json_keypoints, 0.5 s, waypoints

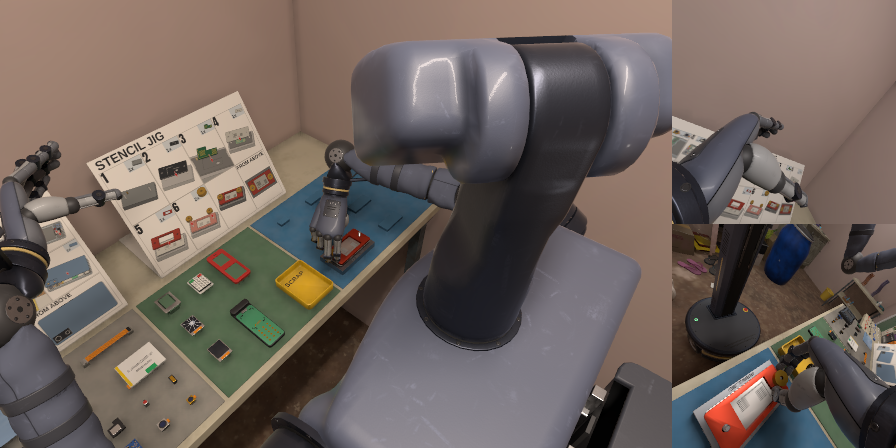R 449 -313 47, 0 0 -100, -44 90 0, 23, tips 15 28 124, 24 66 126, 7 66 125, -10 40 66, -22 39 59. L 588 75 441, 18 -98 -9, -95 -15 -29, 96, tips 15 12 123, 21 -106 124, 4 -106 125, -13 -107 122, -28 -104 102. Base. Camera -1 225 824, 46 -55 -70, -77 -64 0
{"right": {"points": [448.4, -313.6, 166.8, 458.2, -332.4, 46.7, 439.5, -293.8, 46.8], "thumb": [14.7, 28.0, 124.3], "index": [23.8, 65.9, 125.6], "middle": [6.7, 65.9, 124.8], "ring": [-9.9, 40.0, 66.2], "little": [-21.6, 38.7, 59.3]}, "left": {"points": [565.8, 192.1, 451.1, 532.7, 65.9, 423.9, 642.5, 83.2, 457.1], "thumb": [15.0, 12.0, 123.1], "index": [21.1, -105.7, 124.2], "middle": [4.0, -106.2, 125.3], "ring": [-12.6, -106.9, 121.5], "little": [-28.1, -104.4, 102.2]}, "base": [0.0, 0.0, 0.000]}

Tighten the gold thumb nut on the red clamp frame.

{"right": {"points": [446.9, -313.3, 166.2, 446.2, -324.4, 46.2, 448.2, -302.1, 46.2], "thumb": [17.2, 49.8, 117.5], "index": [22.5, 55.2, 122.5], "middle": [5.7, 56.4, 121.1], "ring": [-9.9, 40.0, 62.0], "little": [-21.0, 39.5, 55.1]}, "left": {"points": [565.0, 191.7, 451.5, 531.7, 65.5, 424.4, 641.5, 82.7, 457.7]}, "base": [0.0, -0.1, 0.000]}
